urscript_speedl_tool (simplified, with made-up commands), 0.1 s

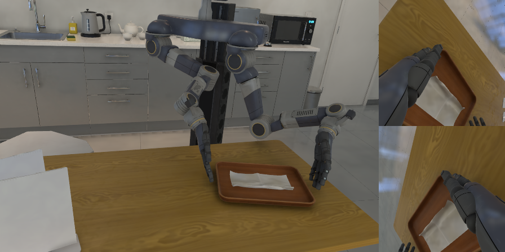R 161 468 847, 92 17 -34, -35 71 -61, 30, tips 55 104 75, 27 144 97, 4 154 102, -18 145 97, -40 123 85. L 412 470 843, -94 16 -31, -33 -72 62, 30, tips 56 -104 74, 27 -144 97, 4 -154 102, -18 -145 98, -40 -122 87. Camera 583, 3 41 91, 100 -7 0

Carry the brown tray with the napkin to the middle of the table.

right: speedl(in_tool([-0.025, -0.001, 0.049, 0.00, 0.00, 0.00]), a=5)
right: rq_move(176)
right: set_thumb([0.000, 0.000, 0.000])
right: set_index([0.000, 0.000, 0.000])
right: set_middle([0.000, 0.000, 0.000])
right: set_ring([0.000, 0.000, 0.000])
right: set_little([0.000, 0.000, 0.000])
left: speedl(in_tool([-0.024, -0.002, 0.050, 0.00, 0.00, 0.00]), a=5)
left: rq_move(177)
left: set_thumb([0.000, 0.000, 0.000])
left: set_index([0.000, 0.000, 0.000])
left: set_middle([0.000, 0.000, 0.000])
left: set_ring([0.000, 0.000, 0.000])
left: set_little([0.000, 0.000, 0.000])
